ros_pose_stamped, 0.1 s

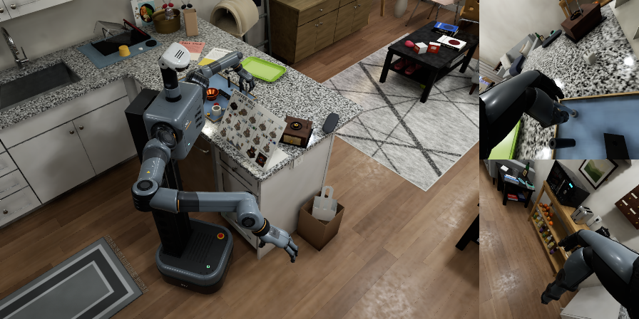R 627 -446 314, 0 0 -100, 100 7 0, 96, tips 16 -13 122, 29 106 123, 6 107 124, -18 107 121. L 136 772 90, 0 0 -100, -100 2 0, 28, tips 17 -25 124, 26 -69 125, 6 -69 125, -13 -40 66. Base. Camera 739 -1152 1494, -23 66 -71, 95 30 -2
right_pose: {position: {x: 0.6275, y: -0.4459, z: 0.3140}, orientation: {x: -0.683, y: -0.730, z: 0.000, w: 0.001}}
right_gripper: {position: 0.0960}
right_thumb: {thumb_x: 0.0165, thumb_y: -0.0129, thumb_z: 0.1218}
right_index: {index_x: 0.0291, index_y: 0.1060, index_z: 0.1235}
right_middle: {middle_x: 0.0056, middle_y: 0.1068, middle_z: 0.1244}
right_ring: {ring_x: -0.0180, ring_y: 0.1069, ring_z: 0.1210}
left_pose: {position: {x: 0.1365, y: 0.7725, z: 0.0903}, orientation: {x: -0.700, y: 0.714, z: 0.001, w: 0.002}}
left_gripper: {position: 0.0278}
left_thumb: {thumb_x: 0.0168, thumb_y: -0.0247, thumb_z: 0.1238}
left_index: {index_x: 0.0255, index_y: -0.0691, index_z: 0.1249}
left_middle: {middle_x: 0.0056, middle_y: -0.0688, middle_z: 0.1249}
left_ring: {ring_x: -0.0131, ring_y: -0.0400, ring_z: 0.0663}
base: {forward: 0.0000, left: 0.0000, turn_left: 0.000}

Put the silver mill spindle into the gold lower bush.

right_pose: {position: {x: 0.6275, y: -0.4461, z: 0.3140}, orientation: {x: -0.683, y: -0.730, z: -0.001, w: 0.001}}
right_thumb: {thumb_x: 0.0167, thumb_y: -0.0124, thumb_z: 0.1220}
right_index: {index_x: 0.0294, index_y: 0.1065, index_z: 0.1231}
right_ring: {ring_x: -0.0176, ring_y: 0.1069, ring_z: 0.1210}
left_pose: {position: {x: 0.1360, y: 0.7727, z: 0.0877}, orientation: {x: -0.701, y: 0.714, z: 0.002, w: 0.002}}
left_thumb: {thumb_x: 0.0167, thumb_y: -0.0249, thumb_z: 0.1237}
left_index: {index_x: 0.0259, index_y: -0.0685, index_z: 0.1250}
left_ring: {ring_x: -0.0133, ring_y: -0.0401, ring_z: 0.0656}
